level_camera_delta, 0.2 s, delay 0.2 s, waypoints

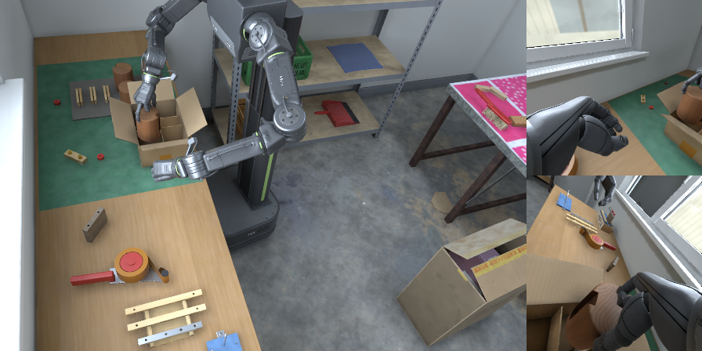R -300 1087 1185, 1 100 -1, -37 0 -93, 53, tips 10 -2 104, 17 35 53, 3 92 105, -9 32 50, -18 32 45. L -192 1035 874, -10 82 57, 99 0 16, 7, tips 17 -29 105, 18 -49 105, 3 -49 105, -11 -50 102, -23 -57 92. Base. Camera 1336, 9 76 64, 99 -12 0

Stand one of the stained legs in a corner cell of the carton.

R498508498500500501485t500518501i500499500m501483502r500499500l501499500 L500500500500499500501t500500500m500500500r500500500l500500500 B500500500
